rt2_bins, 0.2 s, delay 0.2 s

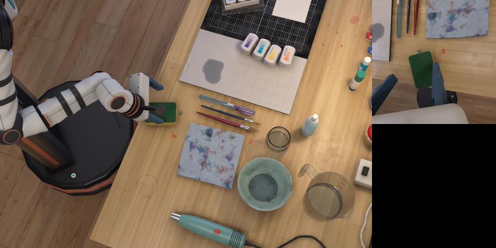R 330 -338 69, 41 -18 -89, -41 -91 0, 96. Camera 302 -843 1351, 7 33 -94, 91 -41 -8

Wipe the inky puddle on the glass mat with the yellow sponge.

0 128 128 115 128 128 128 0
